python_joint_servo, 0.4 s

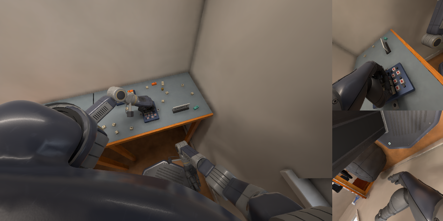R joints -30 20 -37 23 28 -109 8, 107 -149 656, -73 -62 27, -19 -19 -96, 96, tips 15 -12 123, 21 106 124, 4 106 125, -13 107 122, -28 104 102. L joints 94 48 -102 103 70 -60 -41, 398 250 825, 2 -1 -100, -66 75 -2, 0, tips 18 -39 103, 20 -50 104, 6 -43 69, -10 -40 62, -21 -40 56. Torso joints 593. Base. Camera 92 23 1439, 49 18 -85, 34 -94 0
right.servo_j([-0.517, 0.350, -0.649, 0.403, 0.488, -1.898, 0.140])
right.gripper.move(0.096)
right.move_thumb(0.015, -0.012, 0.123)
right.move_index(0.021, 0.106, 0.124)
right.move_middle(0.004, 0.106, 0.125)
right.move_ring(-0.013, 0.107, 0.122)
right.move_little(-0.028, 0.104, 0.102)
left.servo_j([1.644, 0.829, -1.779, 1.802, 1.224, -1.046, -0.724])
left.gripper.move(0.000)
left.move_thumb(0.018, -0.039, 0.103)
left.move_index(0.020, -0.050, 0.104)
left.move_middle(0.006, -0.043, 0.069)
left.move_ring(-0.010, -0.040, 0.062)
left.move_little(-0.021, -0.040, 0.056)
torso.move(0.593)
base.move(0.000, 0.000, 0.000)

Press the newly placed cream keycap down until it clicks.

right.servo_j([-0.509, 0.346, -0.651, 0.416, 0.483, -1.908, 0.142])
left.servo_j([1.647, 0.826, -1.795, 1.792, 1.213, -1.048, -0.734])
left.move_thumb(0.018, -0.041, 0.105)
left.move_index(0.020, -0.050, 0.106)
left.move_middle(0.006, -0.043, 0.066)
left.move_ring(-0.010, -0.040, 0.059)
left.move_little(-0.021, -0.039, 0.054)
torso.move(0.591)
